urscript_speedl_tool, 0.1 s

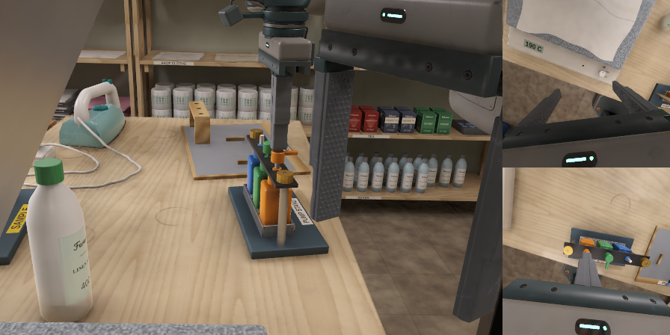R 51 243 744, 0 100 0, -21 0 98, 0. L 101 169 296, 0 100 0, -51 0 86, 128. Base. Camera 1278, 1 36 93, 100 -3 0

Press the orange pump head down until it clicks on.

speedl(in_tool([0.000, 0.000, 0.000, 0.00, 0.00, 0.00]), a=5) # right
rq_move(255) # right
speedl(in_tool([0.000, 0.000, 0.000, 0.00, 0.00, 0.00]), a=5) # left
rq_move(0) # left
set_base([0.000, 0.000, 0.00])
